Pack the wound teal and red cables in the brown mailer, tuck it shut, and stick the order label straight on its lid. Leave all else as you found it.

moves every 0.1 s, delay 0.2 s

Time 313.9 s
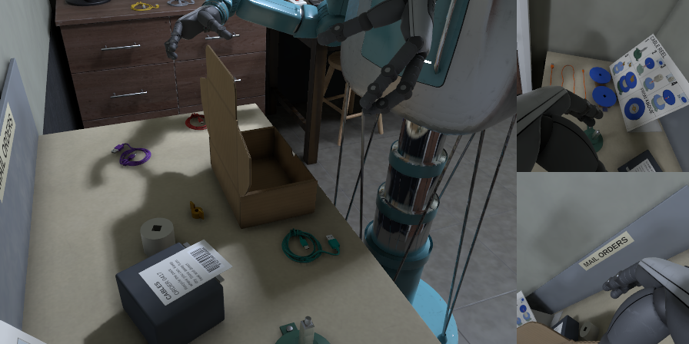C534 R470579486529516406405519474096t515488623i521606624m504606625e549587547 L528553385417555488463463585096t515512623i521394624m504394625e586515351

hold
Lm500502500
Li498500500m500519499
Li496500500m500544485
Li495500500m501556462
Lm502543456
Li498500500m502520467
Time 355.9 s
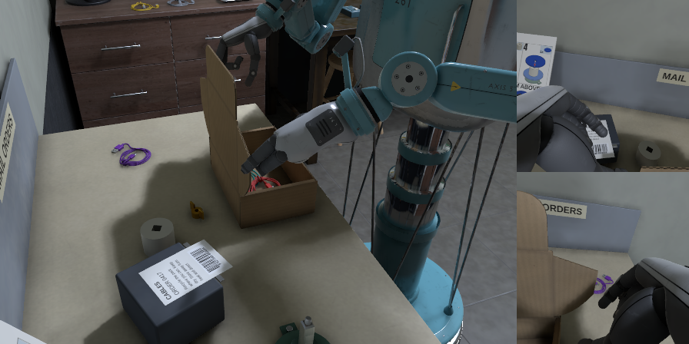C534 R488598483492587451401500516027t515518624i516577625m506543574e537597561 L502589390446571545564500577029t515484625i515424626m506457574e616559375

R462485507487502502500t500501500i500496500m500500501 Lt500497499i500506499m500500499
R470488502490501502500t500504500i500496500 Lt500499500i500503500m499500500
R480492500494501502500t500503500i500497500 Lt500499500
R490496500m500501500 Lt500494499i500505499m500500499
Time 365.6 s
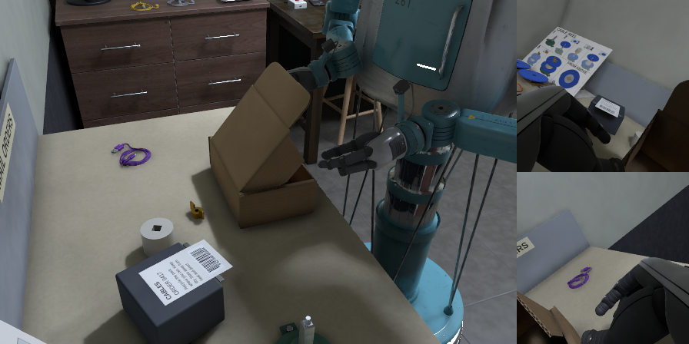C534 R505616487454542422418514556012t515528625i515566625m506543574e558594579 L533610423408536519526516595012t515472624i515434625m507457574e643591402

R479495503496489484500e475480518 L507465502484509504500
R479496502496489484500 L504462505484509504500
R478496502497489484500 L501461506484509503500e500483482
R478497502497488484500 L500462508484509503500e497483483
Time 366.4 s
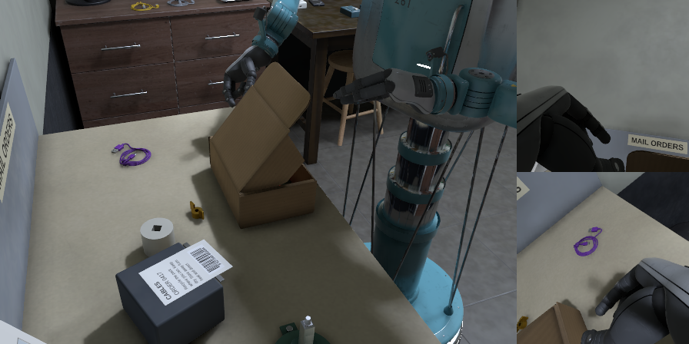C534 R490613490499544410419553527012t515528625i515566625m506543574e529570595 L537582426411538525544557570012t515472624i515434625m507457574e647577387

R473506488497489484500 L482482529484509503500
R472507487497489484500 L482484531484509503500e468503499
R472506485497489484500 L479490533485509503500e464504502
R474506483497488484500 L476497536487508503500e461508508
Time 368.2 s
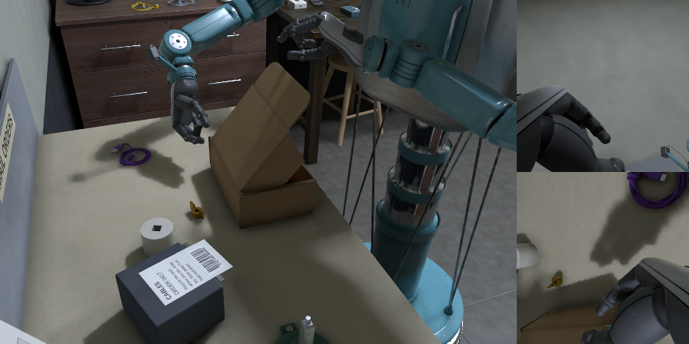C534 R471619463560511421468594488012t515528625i515566625m506543574e503574553 L515573461415543531549585517012t515472624i515434625m507457574e613584394

R505500499499500503500 L502515504498501506500
R505500499499499504500 L494517505e500507508
R505500499499499504500 L488517506499500502500e492505509
R505500499499500503500 L485516505
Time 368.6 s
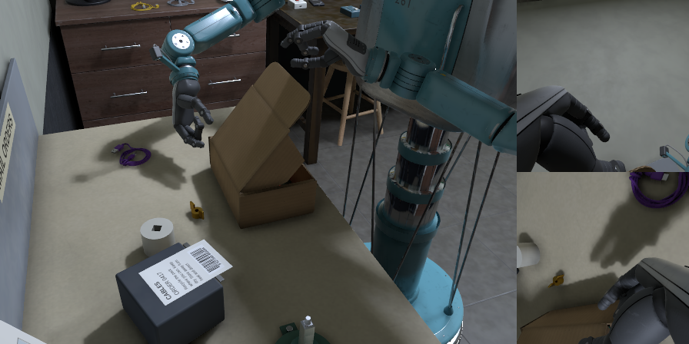C534 R472619463560511421465593487025t515519625i515575626m506544574e503574555 L517576462413538530544588515016t515475624i515431625m507457574e617587396

R506500499500500503500 L486514505500500500500
R506500499500500504500 L490511504
R505500499499500503500 L494507502
R504500499499500502500 L497504501
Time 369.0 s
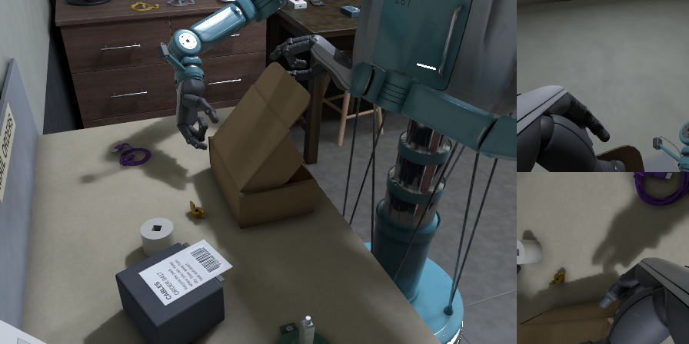C534 R474619463560513421461591486031t515515625i515579626m506544574e504575557 L512583464412536530541590514016t515475624i515431625m507457574e614589400

hold
R501501500500500501500
hold
hold
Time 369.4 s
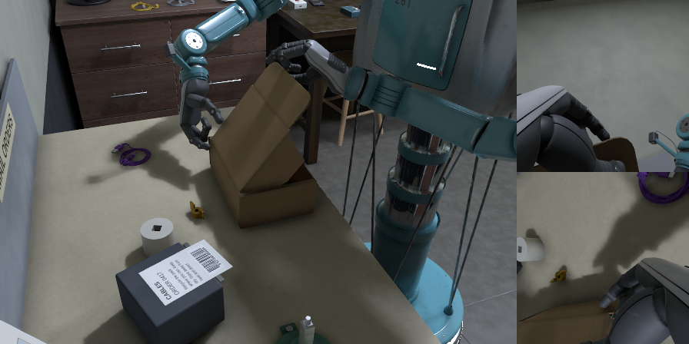C534 R476619462559516421457589485032t515515625i515579626m506544574e505575559 L510585465412536530541590514016t515475624i515431625m507457574e613590402

Lm499500500
Lt500497500i500503500
Lt500495500i500505500
Li500505500
Lt500496500i500505500
Lt500496500i500505500
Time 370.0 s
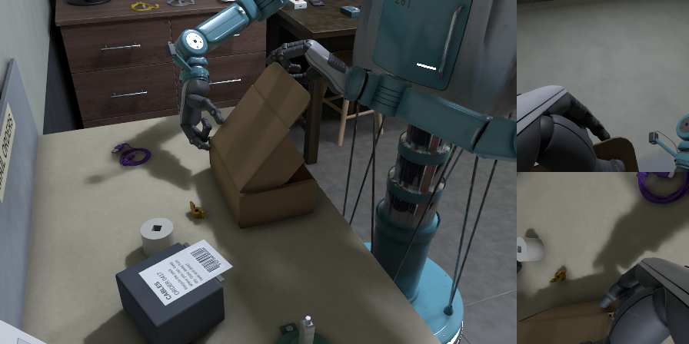C534 R476620462559516421457589485032t515515625i515579626m506544574e505575559 L510585465412536530542590514013t515473624i515433626m506457574e613590402

Lt500496500i500506500
Lt500496500i500506500
Lt500496500i501506500
Lt500496500i501506500
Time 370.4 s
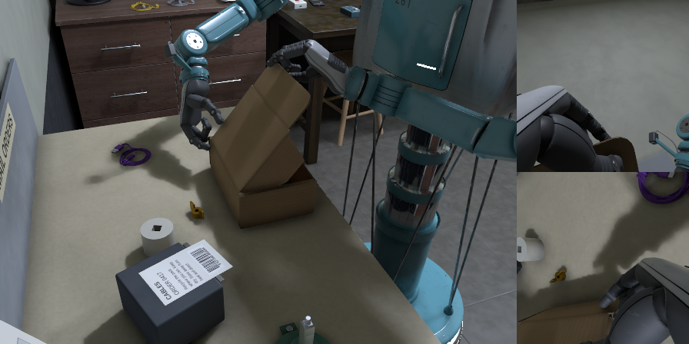C534 R476619462559516421457589485032t515515625i515579626m506544574e505575559 L510585465412536530542590514005t515468624i516439626m506457574e613590402

Lt500496500i501506500
Lt500496500i501505499
Lt500499500i500503499
Lt500493498i501508497m501500499
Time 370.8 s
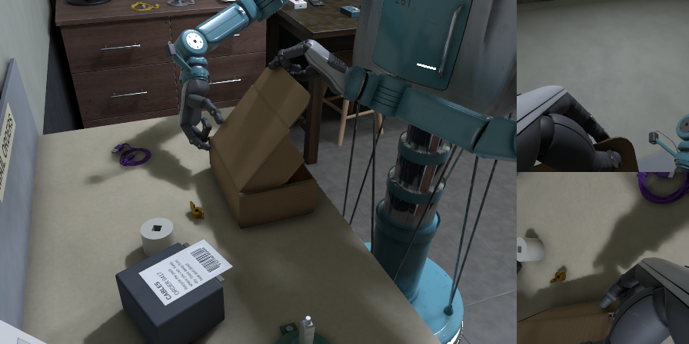C534 R476619462559516421457589485032t515515625i515579626m506544574e505575559 L510585465412536530542590514000t515464624i516445626m506457574e613590402

Lt501487495i502513495m501500497
Lt502484494i503516494
L501501500499500503500i503515494m500500497
R501500500500499501500 L503503501498500506500i502516494m500500497
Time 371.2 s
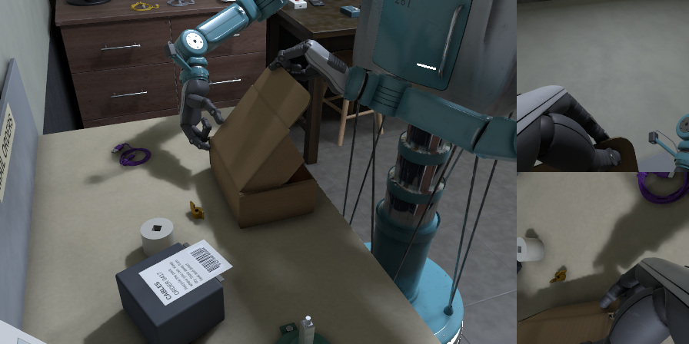C534 R476619462559516421457589485032t515515625i515579626m506544574e505575559 L510585465412536530542590514000t515462624i517448625m506457572e613590402

R502499500499499503500 L506507502497500510500t500485494m500500497
R502499500499499504500 L508510503496500513500m500500497
R501500501500499504500 L509511503495500514500
R501500500500499503500 L509511503496501513500i503515494m500500497
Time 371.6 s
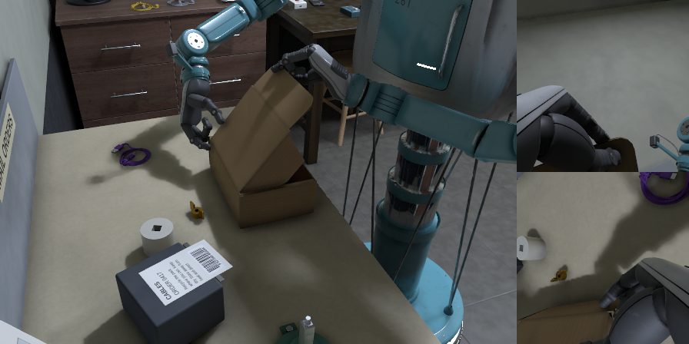C534 R477619462560517421455588484032t515515625i515579626m506544574e505575559 L511587465409530529535593512000t516462624i516449626m507457569e613590403

R501500500499499502500 L507511502497501510500
R501500500499499502500 L506510502498500506500
L505509502499500504500m500499497
R501501500500500501500 L505509503
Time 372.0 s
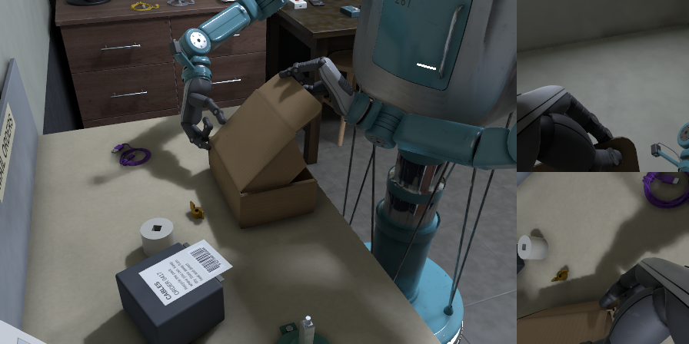C534 R477619462560519422451586483032t515515625i515579626m506544574e506575560 L514591466405515528518598506000t517463624i521449626m507457566e612591404

R501501500500500501500 L504509502499500502500
R501500500500500501500 L503509502499500502500
L502509501499500503500
L501509500499500503500
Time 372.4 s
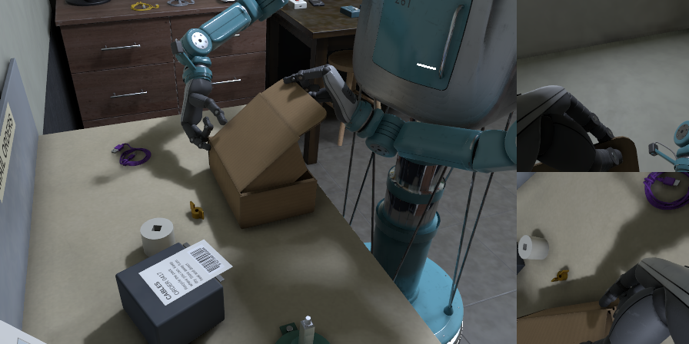C534 R477620462560520422449585483032t515515625i515580626m506544574e506575561 L516594467405512528514599505000t518463624i522449626m507456563e613592405

L500510500498500502500t500484495m500499499
Ri500498500 L499510499498500502500
L498511499499500503500
L497510499i498517492
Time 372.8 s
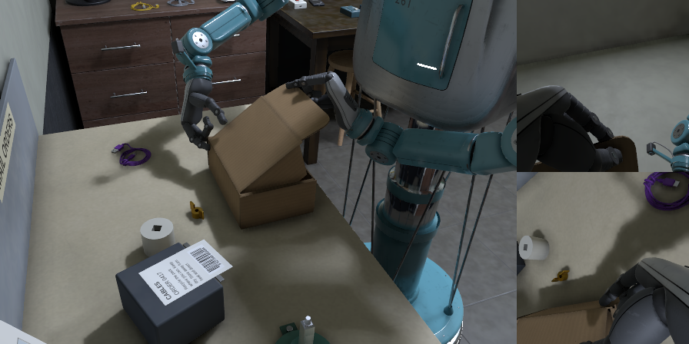C534 R477619462559520422449584483032t515515625i516581626m506544574e506575561 L518598468404508528510599503000t518462624i522449626m507455563e612592406

Ri499496499 L496510498499499501500
L495510498
Ri498495499 L494510498499499500500t501488495i503516493
Ri498493500 L494509497
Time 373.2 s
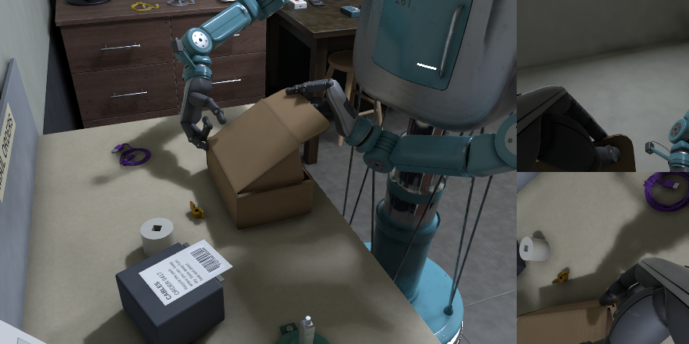C534 R477619462559520422448584483033t515515625i516582625m506544574e506575561 L518601468404505528506600503000t517459624i516447626m507455562e611593408

L493509497t500491496
Ri498491500 L493509497
Ri498490499 L493508497
Ri498489499 L492507497t499490496i503519493
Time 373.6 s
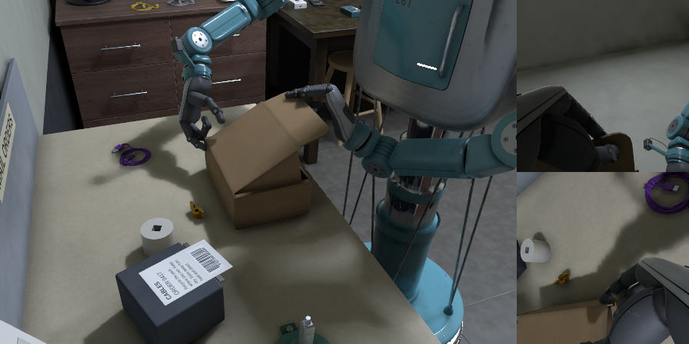C534 R476619462559520422448583482034t515515625i516584625m506544574e506575561 L518604468404505528506600502000t517458623i516446626m507454562e610593410

Ri498488499
Ri498487499
Ri498486499
Ri498486499 Li493517493
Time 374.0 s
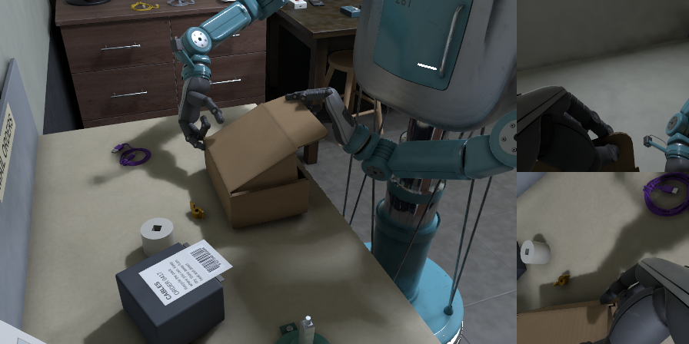C534 R476619462558521421447583483034t515515625i516583625m506544574e506575561 L518605467404505527506600502000t518458623i526446627m507454561e609594410

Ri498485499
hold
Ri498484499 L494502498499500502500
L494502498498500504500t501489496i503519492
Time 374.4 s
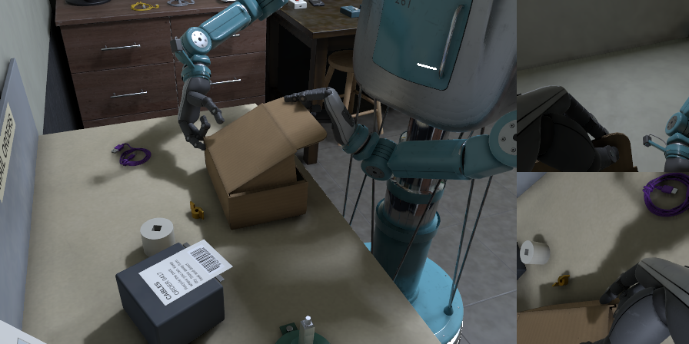C534 R476619462558521421447583483034t515515625i516583625m506544574e506575561 L518605468404505528506600503000t516458622i517446626m507454561e609594411

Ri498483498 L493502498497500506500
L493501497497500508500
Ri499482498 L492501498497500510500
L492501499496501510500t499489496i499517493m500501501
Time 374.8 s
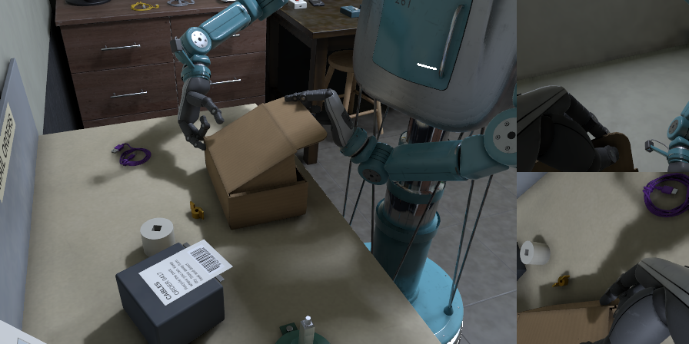C534 R475619462558521421447583483033t515515625i515582626m506544574e506575561 L518605467404499527499600500000t516458623i520446626m507454561e608594412

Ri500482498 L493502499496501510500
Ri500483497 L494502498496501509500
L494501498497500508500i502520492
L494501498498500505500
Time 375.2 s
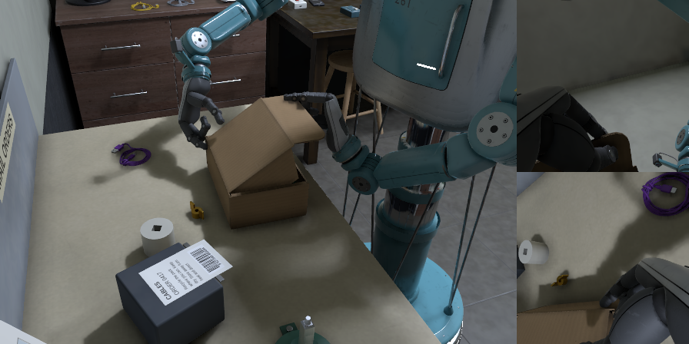C534 R476619463558521422447583483032t515515625i514579626m506544574e506575561 L517605467405486528484599495000t515457622i517445626m507454562e603594416

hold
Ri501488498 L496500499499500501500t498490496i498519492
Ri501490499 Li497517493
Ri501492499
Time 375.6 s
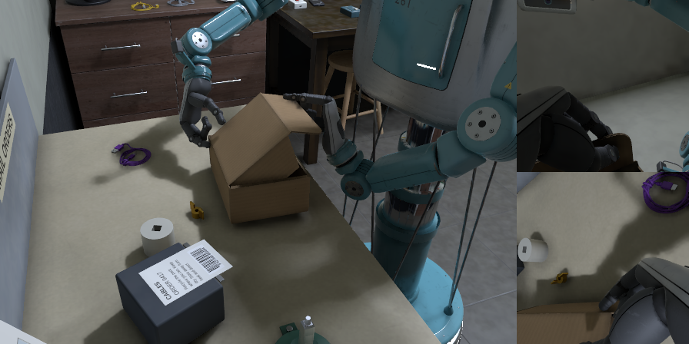C534 R477620463559521422448584483029t515515625i514574625m506544574e506575561 L516605467406480529477597493000t517458623i523446627m507455562e599593419

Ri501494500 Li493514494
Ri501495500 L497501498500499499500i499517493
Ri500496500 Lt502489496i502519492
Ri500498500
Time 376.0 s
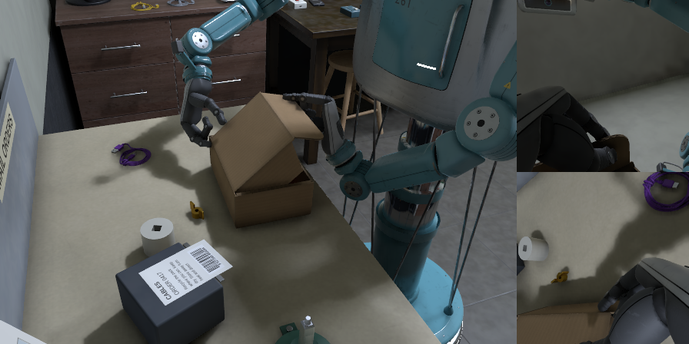C534 R477620462559520422448584483028t515515625i515573625m506543574e506575561 L516604467407479529476597492000t513458623i518446626m507455562e599593419

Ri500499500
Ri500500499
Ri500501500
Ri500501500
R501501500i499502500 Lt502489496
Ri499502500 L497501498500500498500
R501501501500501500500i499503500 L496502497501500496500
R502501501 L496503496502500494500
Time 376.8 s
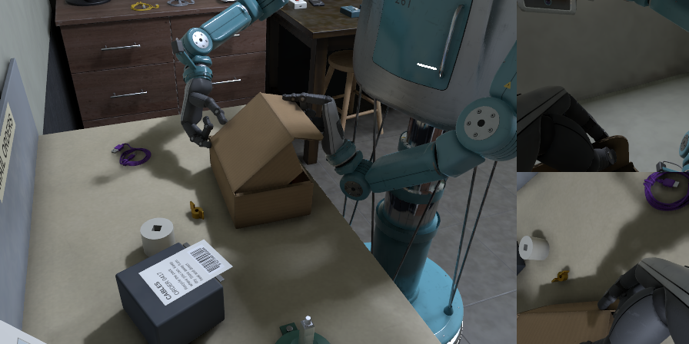C534 R477619462559520422449584483030t515515625i516575625m506544574e506575561 L516605467407480529477597492000t512458623i516446626m507455562e599593420

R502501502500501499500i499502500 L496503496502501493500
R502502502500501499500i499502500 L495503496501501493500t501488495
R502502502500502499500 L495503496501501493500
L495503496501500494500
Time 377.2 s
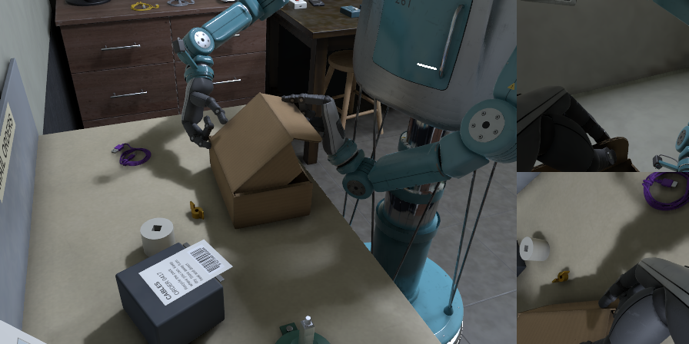C534 R478619462558520421448584483031t515515625i515578625m506544574e506575562 L516605467406484530482598495000t512459623i516446626m507455562e600593417

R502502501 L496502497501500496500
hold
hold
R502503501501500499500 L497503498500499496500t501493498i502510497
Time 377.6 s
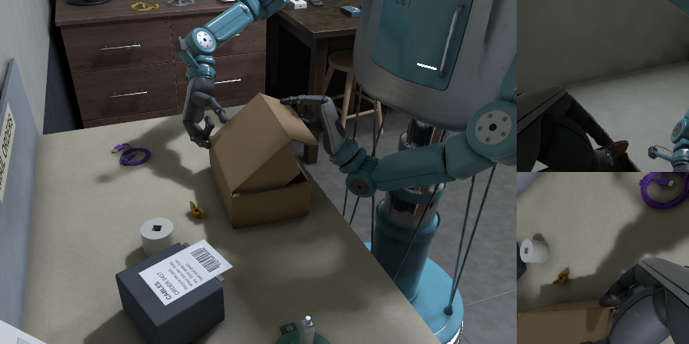C534 R478619463557519420448584483032t515515625i516580625m506544574e507575563 L515606466406491532489599497000t511460623i517447626m507455562e602593415

Ri498499500 L498504497501500493500t500499500i500501500
R502503501501501499500 L499504496502500490500t500501500i500499500
R502504501 L499505496503500488500t500502500
R502504501502501500500i498499500 L499506496503500487500t500502500i499498500
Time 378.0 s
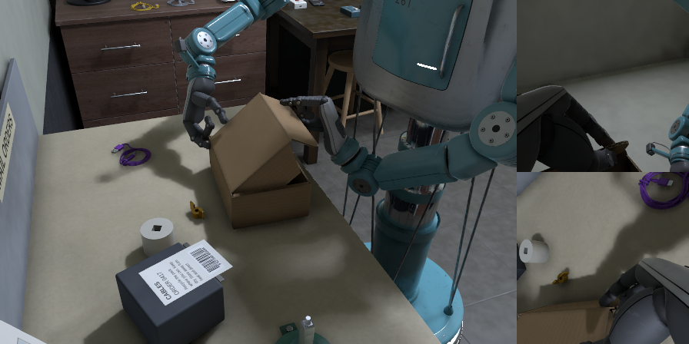C534 R478619463556519420448584484032t515515625i516580625m506544574e507575563 L515607466406495532494600498000t511460623i517446626m507455562e603593413

Ri498499500 L498507496503500487500t501502499i499495500
R502503501501500501500 L497508496503500487500t502508500i498489498m500501504
Ri498498500 L495509496503500487500t504515500i499487496m500501506
R502503501500499500500 L494508497503499487500t505523500i499482494m500501504
